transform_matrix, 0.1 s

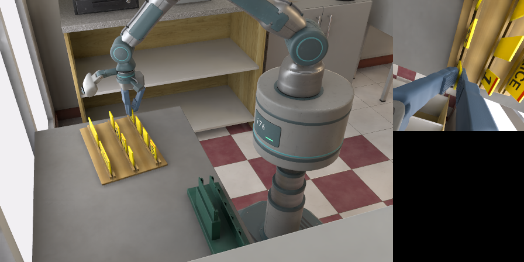R 560 -314 62, 0 -1 -100, 100 -7 0, 3. Camera 952 897 862, -39 -71 -58, -87 49 -1
matrix: 0.072 0.997 -0.003 0.560 0.997 -0.072 -0.006 -0.314 -0.006 -0.003 -1.000 0.062; gripper: 0.003

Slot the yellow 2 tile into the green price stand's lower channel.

matrix: 0.041 0.999 -0.001 0.558 0.999 -0.041 -0.007 -0.307 -0.007 -0.001 -1.000 0.099; gripper: 0.000
